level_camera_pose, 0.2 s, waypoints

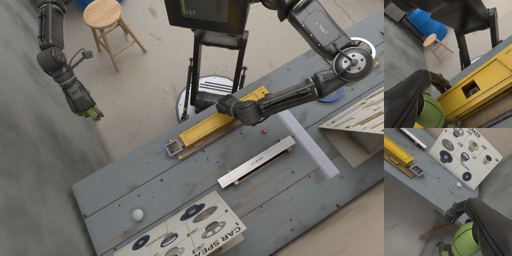R -425 795 403, 1 100 0, 50 0 -87, 42, tips 15 18 124, 23 75 125, 6 75 125, -10 41 66, -21 39 60. L 77 901 422, 0 100 -1, 51 -1 -86, 51, tips 14 -14 124, 24 -80 125, 6 -80 125, -10 -43 56, -22 -42 51. Base. Camera 951, -8 93 37, 100 8 0
R394699351501600500550500413042t500500500i500500500m500500500r500500500l500500500 L519725356500600499551499414051t500500500i500500500m500500500r500500500l500500500 B500500500

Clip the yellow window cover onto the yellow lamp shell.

L519726355499600498551499414036t501482497i499509499m500510498l501500501
